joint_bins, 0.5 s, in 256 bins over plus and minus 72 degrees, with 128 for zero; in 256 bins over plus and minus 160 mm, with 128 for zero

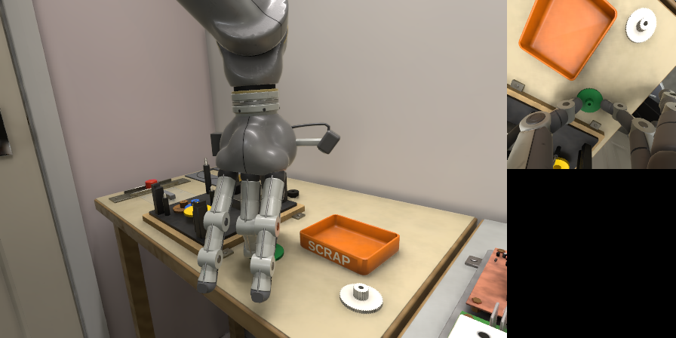R joints -21 22 -50 123 11 52 105, 455 -166 826, 0 0 -100, -96 -28 0, 31, tips 0 -28 176, 30 116 164, 0 26 178, -30 117 163. Torso joints 625. Camera 138 -383 1028, 79 56 -25, 57 -82 -7

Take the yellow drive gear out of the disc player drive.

125 125 125 127 123 132 130 57 128 128 128 128 130 127 128 128 128 128 131 126 128
